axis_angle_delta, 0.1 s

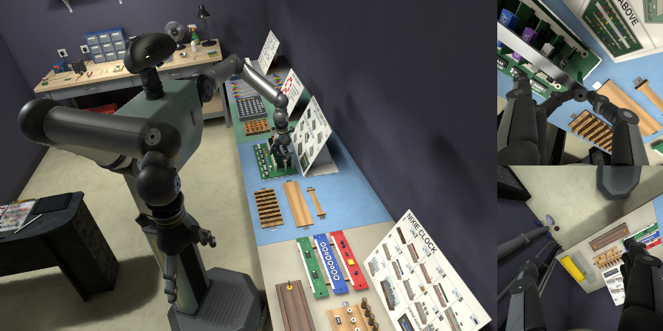R 429 -523 585, 0 0 -100, 0 100 0, 126, tips 0 -75 145, 23 74 147, 0 74 147, -23 74 147. L 326 522 127, 1 0 -100, 90 -44 1, 17, tips 0 19 144, 23 -84 143, 0 -16 145, -23 -79 145. Base. Camera 789 -895 1188, -35 73 -59, 93 34 -13

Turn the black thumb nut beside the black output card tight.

right position: 0.0 0.0 0.0; rotation: 0.96 0.27 0.05 0.1
left position: 0.0 0.0 0.0; rotation: 0.00 0.00 -1.00 27.5; gripper: 0.3; thumb: 0.0 -1.9 -0.8; index: 0.0 -0.4 -0.2; middle: 0.0 2.8 -1.4; ring: 0.0 0.0 0.0
base: 0.0 0.0 0.0
